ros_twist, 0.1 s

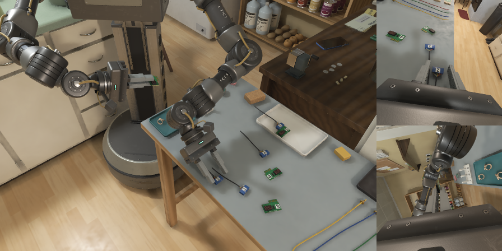R 479 191 1023, -48 84 -25, 12 -22 -97, 6. L 663 412 829, 59 59 -55, 71 -71 -1, 43. Camera 1165 385 1572, -68 -8 -73, -10 99 -1

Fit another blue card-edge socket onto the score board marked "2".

right_twist: {linear: {x: 0.000, y: 0.000, z: 0.000}, angular: {x: 0.00, y: 0.00, z: 0.00}}
right_gripper: {position: 0.000}
left_twist: {linear: {x: -0.002, y: -0.001, z: -0.030}, angular: {x: 0.00, y: 0.00, z: 0.00}}
left_gripper: {position: 0.043}
